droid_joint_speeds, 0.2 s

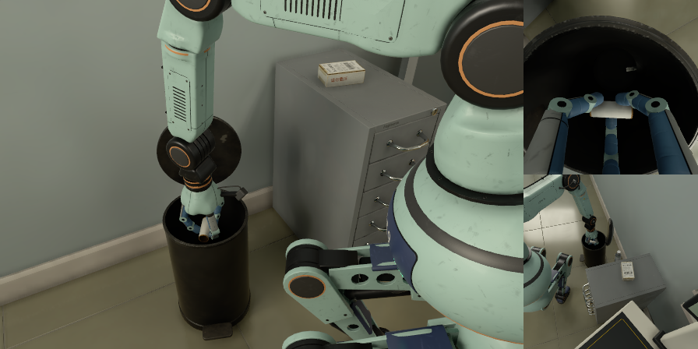R joints 25 67 90 2 10 -88, 392 -248 297, -5 -9 -100, 48 87 -10, 26, tips 0 -21 145, 16 7 144, -21 13 147. Torso joints 9. Camera 226 451 1005, 4 -79 -61, -100 -5 0

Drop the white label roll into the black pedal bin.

[0.00, 0.00, 0.00, 0.00, 0.00, 0.00, 0.64, 0.000, -0.085, 0.009, 0.079, 0.047, 0.014, -0.082, 0.048, 0.015, 0.000]
